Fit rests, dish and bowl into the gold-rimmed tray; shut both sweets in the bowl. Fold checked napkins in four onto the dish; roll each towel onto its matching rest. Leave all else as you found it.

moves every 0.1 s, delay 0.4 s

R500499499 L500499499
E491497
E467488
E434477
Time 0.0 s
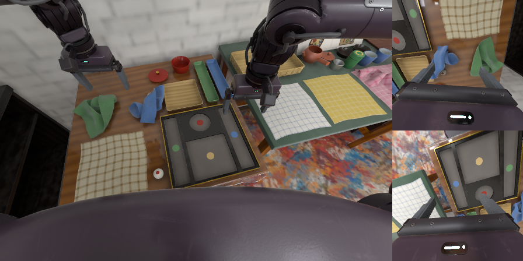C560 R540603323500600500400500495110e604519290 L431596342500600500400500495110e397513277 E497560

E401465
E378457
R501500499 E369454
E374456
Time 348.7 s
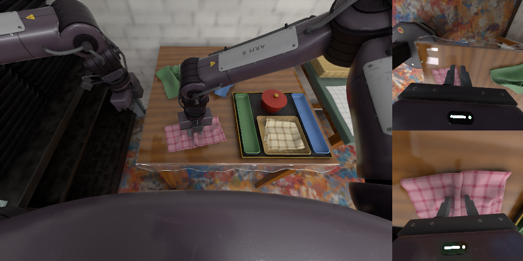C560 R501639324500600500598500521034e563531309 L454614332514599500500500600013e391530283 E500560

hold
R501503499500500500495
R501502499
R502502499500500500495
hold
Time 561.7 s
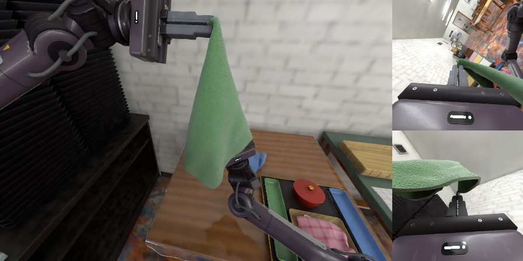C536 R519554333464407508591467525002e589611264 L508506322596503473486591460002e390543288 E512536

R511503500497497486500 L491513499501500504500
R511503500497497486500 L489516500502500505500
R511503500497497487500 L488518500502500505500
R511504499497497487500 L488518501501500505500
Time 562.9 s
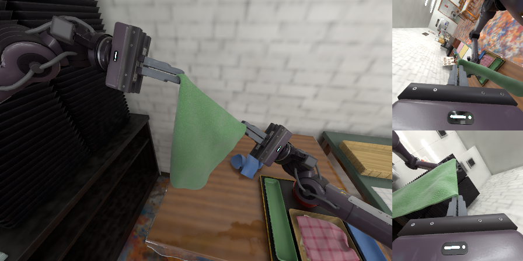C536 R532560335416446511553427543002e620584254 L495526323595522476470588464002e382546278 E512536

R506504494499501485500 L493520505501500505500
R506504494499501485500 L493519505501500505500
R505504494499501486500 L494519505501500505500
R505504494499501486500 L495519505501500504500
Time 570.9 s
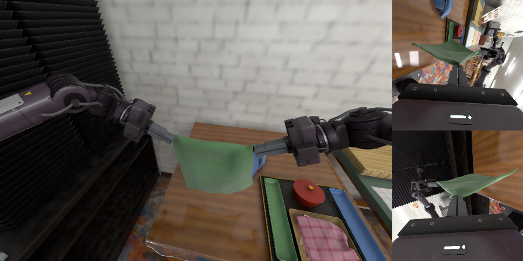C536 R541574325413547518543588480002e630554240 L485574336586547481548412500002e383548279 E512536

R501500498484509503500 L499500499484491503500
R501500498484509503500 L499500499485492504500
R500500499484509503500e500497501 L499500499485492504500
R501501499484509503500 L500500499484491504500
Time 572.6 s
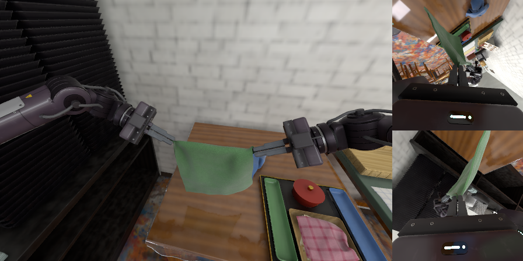C536 R540575325413546518514556419002e630556240 L485575336587547482545443569002e382550280 E512536

hold
hold
hold
R501500498497502500500 L500499500497498501500
R501500498493504501500 L500500500493496502500
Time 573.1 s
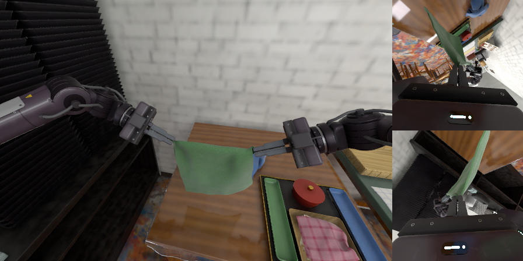C536 R540575325413546518514556419002e630556240 L485575336587547482545443569002e382550280 E512536

R502500499489506502500 L499500499489494503500
R502501499486508503500 L499500499486492503500
R501501499485508503500 L499501499485492503500
R501500499484508503500 L499501499485492503500e501498501
R501500499484509504500 L499501500485491504500
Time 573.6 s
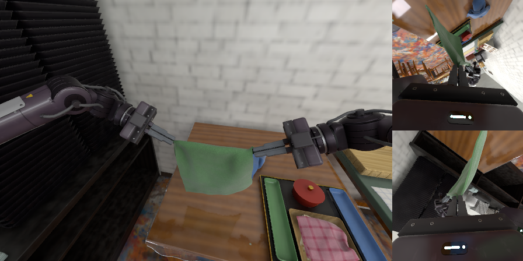C536 R540575325413547518511552415002e630556240 L485575336587547482544448573002e383550280 E512536

R501501499485509504500 L499500500485491504500
R502501499485508503500 L499500499484492504500
R501500499484508503500 L499501499484492503500
R501500499484509503500 L499501499485491503500
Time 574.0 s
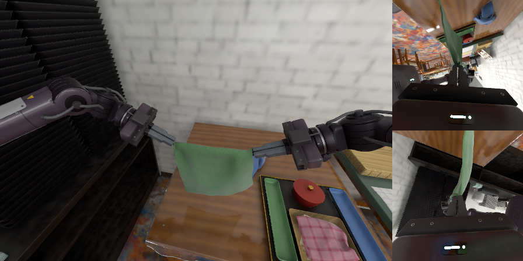C536 R540576325413547517498532405002e630557241 L485575336587546481536468587002e382550280 E512536

R501501499485509503500 L499500499485491504500
R502501498485508503500 L499500499485492504500
R502501499485508503500 L499501499484492503500
R501500499484508503500 L499501499484492503500
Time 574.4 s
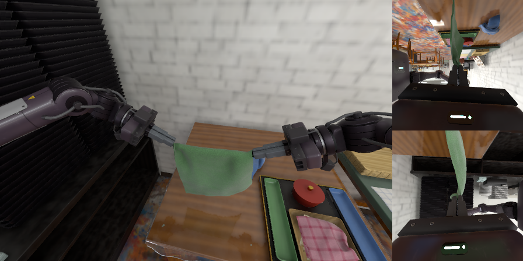C536 R540577325413546518484508402002e630559241 L485576336587546481525492596002e382551280 E512536

R501500499484508504500 L499501499485492504500
R501501499485509504500 L499501499485492504500
R502501499485509503500 L500500499485492503500
R501500498485508503500 L500501499485492503500
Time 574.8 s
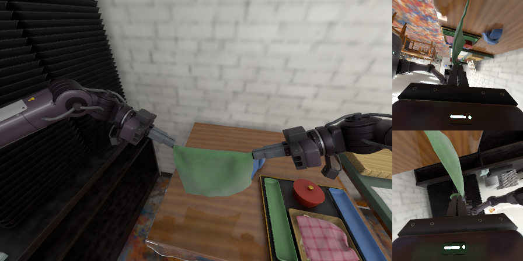C536 R540577325413546518472484405002e630560241 L485576336587546481512516598002e382552280 E512536

R501501498484508504500 L500501499484492503500
R501501499484508504500e500500501 L499501499484492503500
R501501499485508504500 L499502498485492503500e500497499
R500501498485508504500 L500502498485492503500
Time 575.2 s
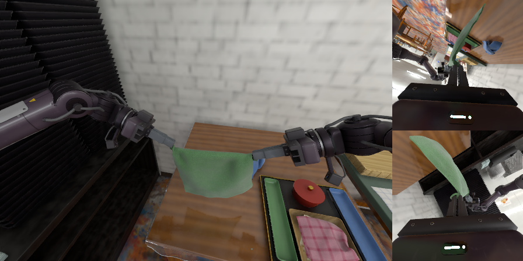C536 R540578325413545518462460416002e630561241 L485577336587545482499539592002e382553280 E512536

R500502498485508504500 L500501498484492503500
R500502498485508504500 L500502498484492503500
R500502498484507504500 L499501499484492503500
R500501498484507504500 L499501498484493503500
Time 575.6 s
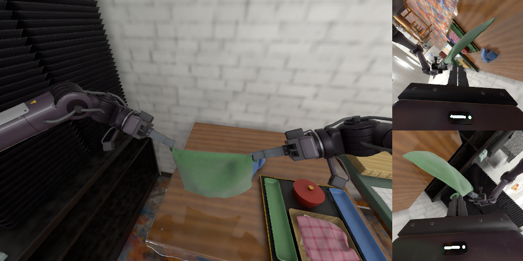C536 R540578325412544518456440434002e630561240 L485578336588545481486560579002e382553279 E512536

R500501499485508504500 L500501498485493502500
R500502498485508504500 L500502498485492502500
R500502498484508504500 L500501498484492503500
R500501498484508504500 L500501498484492503500
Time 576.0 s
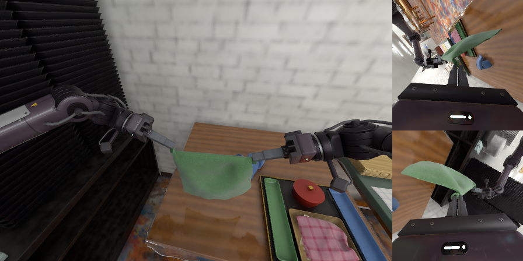C536 R540580325412544518453424456002e630563240 L485579336588544481474576560002e382553279 E512536

R500501499485507504500 L500502499484493503500
R500502499485507504500 L500502499484493503500
R500501498484508504500 L500501498484492503500
R499501498484508504500 L500501498484492503500
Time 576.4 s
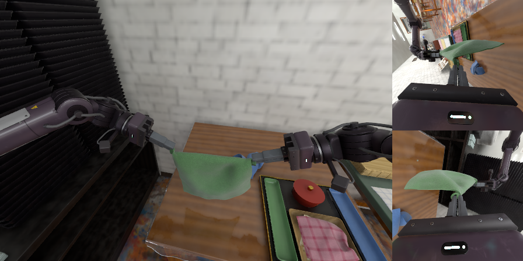C536 R540581324411543518454413481002e630565240 L485580335588543481466587536002e381554279 E512536

R499502498484507504500e499501501 L500501498484493502500
R500502498485507504500 L500502498484493502500
R500501499485507504500 L500502499485493503500
R499501498488505503500e497512505 L500501498488494502500
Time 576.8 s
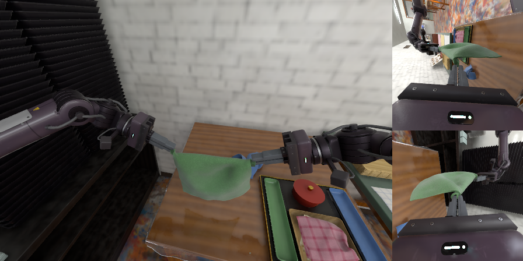C536 R540581324411542519459409508002e630566239 L485581335589542481459591510002e381555279 E512536

R500501498492504502500e495522508 L500500498492496501500
L500500499496498501500
hold
R500499499500500500500
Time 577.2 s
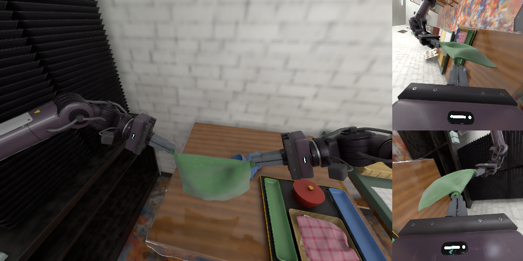C536 R540583324411541519467412534002e630567239 L485582335589541481456588483002e381556279 E512536

R500499499
hold
hold
hold
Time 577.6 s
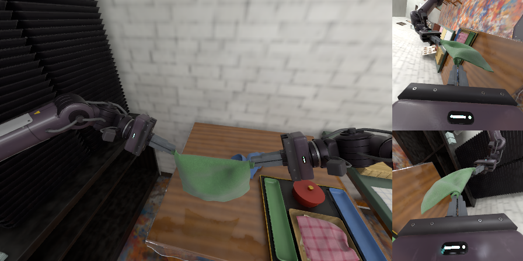C536 R540583324411541519470414541002e629572240 L485582335589541481455586475002e381556278 E512536

hold
hold
hold
L499499499
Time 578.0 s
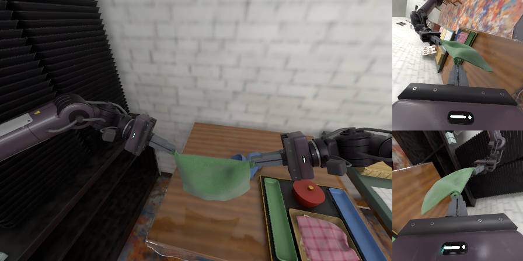C536 R540583324411541519470414541002e629572240 L485582335589541481455586475002e381556278 E512536

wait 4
R502502503 L502501503
R503504507 L503504508
R505506512499500500500 L504507512500500501500
R506508515499500499500 L505508515
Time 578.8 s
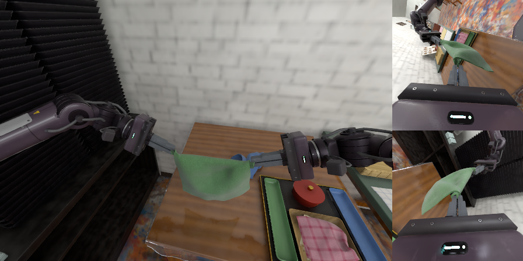C536 R540583324411541519470414541002e629572240 L485582335589541481455586475002e381556278 E512536

R507508516 L506509516500500501500
R507508516501500499500 L506509516501500501500e511496516
R507508515501500498500 L505508516
R507509515 L505507516502500501500
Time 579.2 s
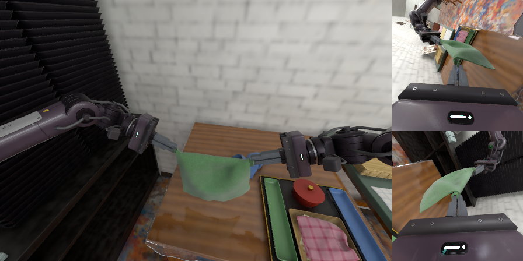C536 R541585328411541518469414542002e628573243 L486584339589541481455586475002e383556281 E512536

R506509516501500499500 L505508516
R506508516502500499500 L505508515502500501500
R505506512 L504507512
R504504507501500499500 L503504508
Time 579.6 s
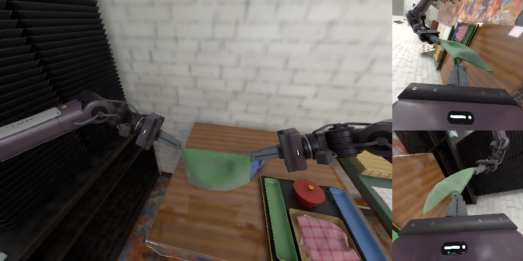C536 R544589336411543518467415541002e626573249 L489588347588542481454585476002e387555288 E512536

L501501503501500500500
R501499500
hold
hold
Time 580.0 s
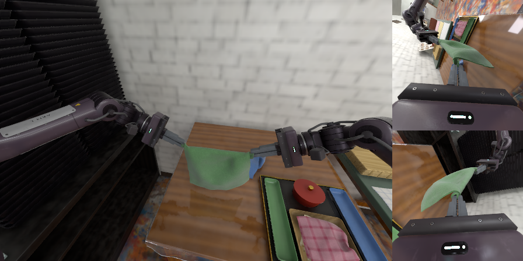C536 R547593342412543519466414539002e623572254 L491592353588544482453585478002e392555294 E512536

R500500499
hold
Re499496503 Le503496503
hold
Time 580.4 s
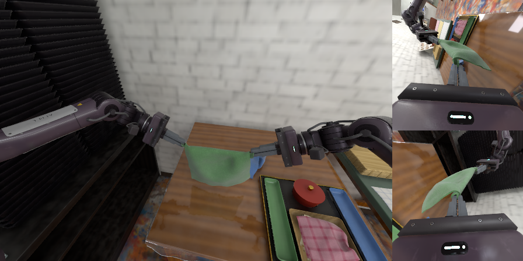C536 R547592343412543519466414539002e623572254 L491592354588544482453586479002e392555294 E512536

Re499493502 L500500499e503493503
R500501498e499492502 Le503492503
Re499491502 Le503490504
Re498491502 Le504490504
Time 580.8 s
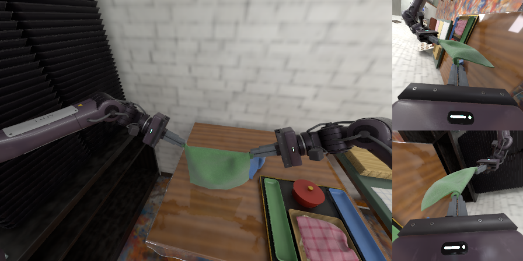C536 R547594343412543519466414539002e623573254 L491593354588544482453586479002e392556294 E512536

R500500499e498488503 Le503489504
Re498487503 Le503488504
Re498488502 Le504487504
Re498486503 Le504486504
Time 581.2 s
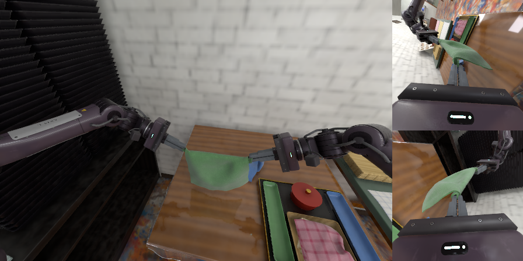C536 R547599342412543519466414539002e623575254 L491598354588544482453586479002e392557294 E512536

Re497485503 Le505485505
Re497485503 Le505485505
Re497484504 L500500498e506485506
Re496484504 Le506485506
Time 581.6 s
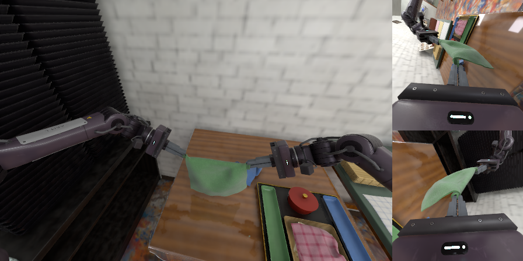C536 R547607343412543519466414539002e623578253 L491607354588544482453586479002e393560295 E512536

Re496485504 Le506485506
Re496485505 Le506486506
Re496485505 Le506487506
Re496486505 Le506487506
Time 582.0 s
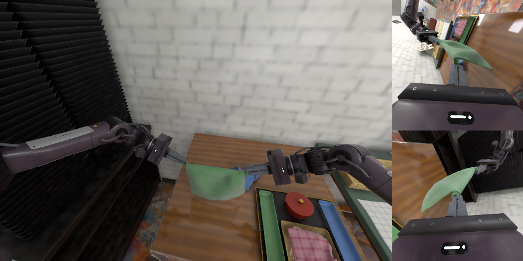C536 R547617342412543519466414539002e622581253 L491616354588544482453586479002e394563296 E512536

Re496487505 Le507489506
Re496488505 L500498499e507490506
Re496489505 Le507491505
R501498499e496490506 Le506492505
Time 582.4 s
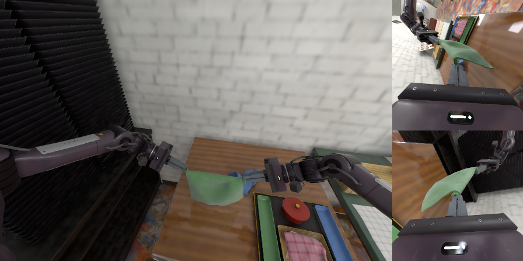C536 R547627342412543519466414539002e621583253 L491626354588544482453586479002e396566297 E512536

Re497492505
Re497494505 L499499499e505495504
Le504495504
R500498498
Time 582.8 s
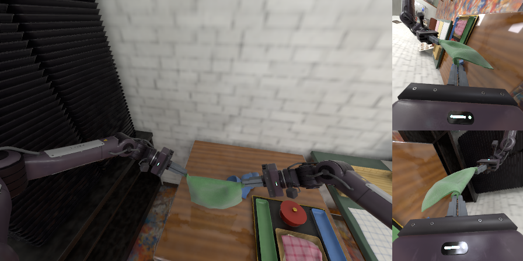C536 R547634342412543519466414539002e619586254 L491633354588544482453586479002e398568298 E512536

Re498497504 Le505498504
hold
hold
hold
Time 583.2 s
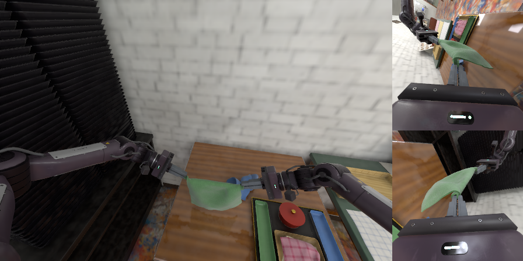C536 R547637342412543519466414539002e619586254 L491637354588544482453586479002e398569299 E512536

hold
hold
E495512
R500499499 E485538
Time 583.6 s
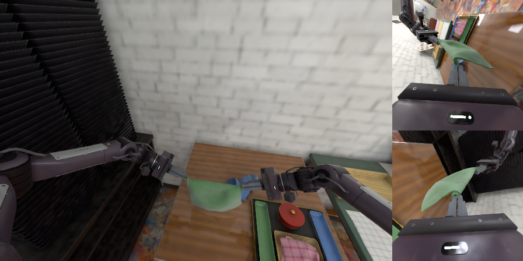C536 R547638342412543519466414539002e618586254 L491638354588544482453586479002e399569299 E512536

E475567
L500498499500501500500 E469584
E470579
L500499498 E479554
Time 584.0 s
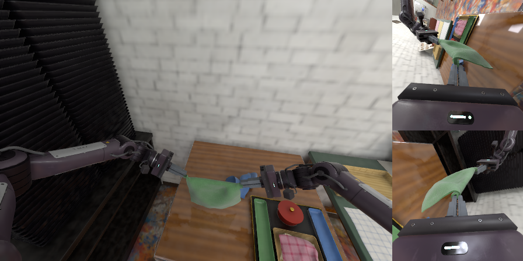C538 R546638343412543518466414539002e618586256 L490637354588544483453586478002e398569298 E511538

R500499499500499500500
hold
hold
R500499498
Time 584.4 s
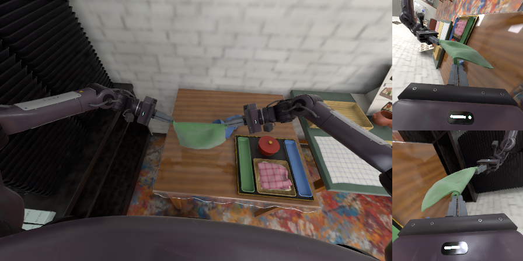C556 R531631351410543507461414534002e614579273 L474630355590544493456586473002e391562289 E504556

L500499499
hold
hold
hold
hold
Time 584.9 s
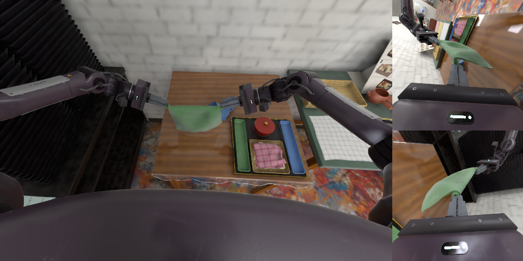C560 R528630352410543504460414533002e612578277 L471629355590544495457586472002e389561287 E503560

R500501498500500499500 L500501498497498500500
R500503497 L499504497494497501500
R499504496501500498500 L498506495491496501500
R499505495502499498500 L498508494489495500500
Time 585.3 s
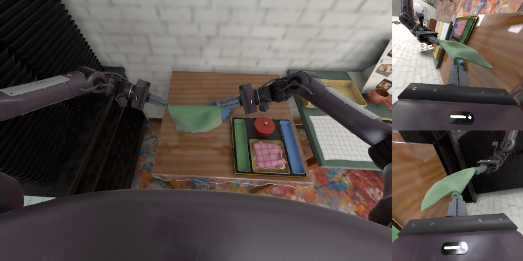C560 R528630352410543504460414533002e613578277 L471629355590544495457586472002e389561287 E503560

R499506495502499498500 L498509494489494500500
R499507495502499498500 L498509494489494501500
R499507495502499497500 L498508494488494501500e501512499
R498508494502499497500 L498509494488494501500e502515498
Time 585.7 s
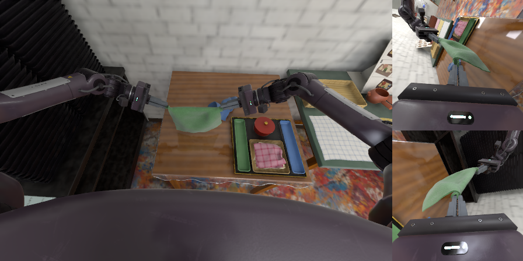C560 R528632352411545504458415532002e613578277 L471632354590544495458582461002e389562286 E503560

R498511493503498496500 L498510493488494501500e502513498
R497513491504498496500 L498510492489495500500e503512499
R497514490504498496500 L497512491489495500500e503514498
R497516489503498496500 L497514490488494501500e503514497
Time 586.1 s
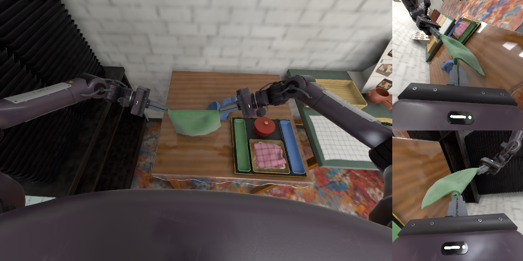C560 R527635350413548504455416528002e613578277 L470635351590544496461573443002e388565285 E503560

R497516488503498496500 L498514489489494501500e502515496
R497514488503498496500 L498514488490495500500e502514496
R498514488502498497500 L498514488490496500500e504515496
R498515488502498497500 L498514489491496501500e504514496
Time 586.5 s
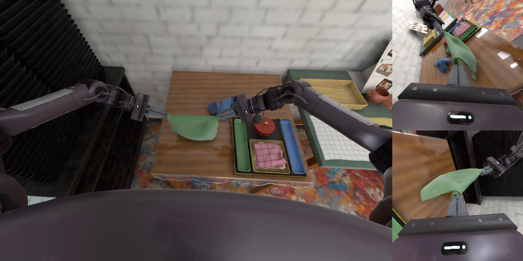C560 R526641346415553504449417522002e613579276 L468641348590544495466561428002e389571283 E503560

R498515488503498497500 L498514489491495501500e503513496
R498515488503498497500 L498514488490495501500e503513495
R498515487503498497500 L498514487491496501500e504514495
R498515487503498497500 L498514487492496500500e503513494
